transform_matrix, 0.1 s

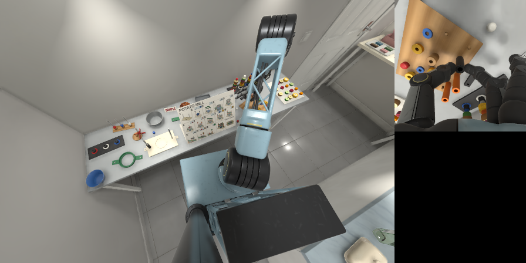R 660 -432 80, 0 0 -100, 56 83 0, 15, tips 0 -21 175, 30 108 170, 0 18 177, -30 108 170. Base. Camera 2 189 982, 44 -10 -89, -22 -97 0
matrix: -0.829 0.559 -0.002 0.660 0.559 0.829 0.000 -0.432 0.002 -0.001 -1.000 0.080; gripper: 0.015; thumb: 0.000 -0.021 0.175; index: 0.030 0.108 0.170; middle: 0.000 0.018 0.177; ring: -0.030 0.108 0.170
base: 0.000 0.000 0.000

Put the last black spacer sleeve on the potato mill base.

matrix: -0.824 0.566 -0.003 0.660 0.566 0.824 0.002 -0.431 0.004 0.000 -1.000 0.127; gripper: 0.001; thumb: 0.000 -0.013 0.173; index: 0.030 0.100 0.175; middle: 0.000 0.005 0.173; ring: -0.030 0.100 0.175
